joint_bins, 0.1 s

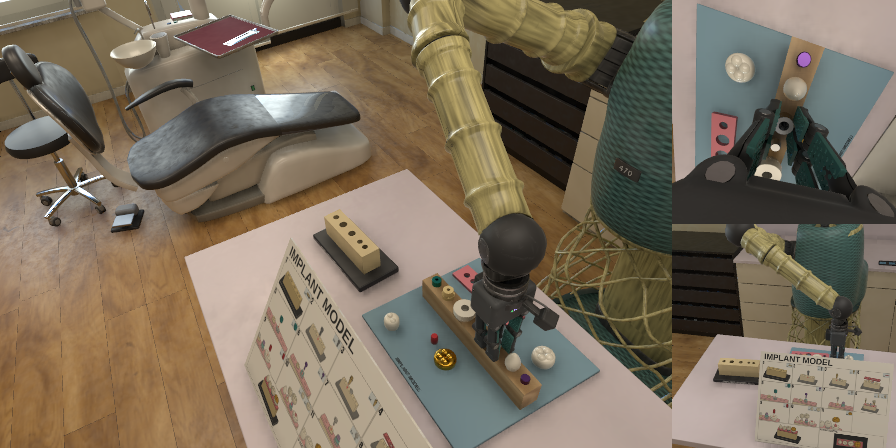R joints 122 5 59 101 -60 -61 -15, 635 178 79, 0 -1 -100, 100 7 0, 19. Torso joints 585. Base. Camera 982 545 794, -20 -72 -66, -92 37 -12

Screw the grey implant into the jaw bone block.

129 128 128 128 129 127 128 29 128 128 128 128
